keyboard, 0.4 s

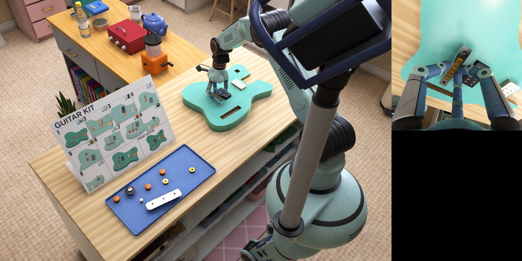R 103 1032 1175, -4 100 -5, 75 6 66, 12, tips 0 -22 147, 6 7 144, -8 7 144. Base. Camera 1105, 1 74 68, 100 -1 0

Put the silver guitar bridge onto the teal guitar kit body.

> d1 f12 x12
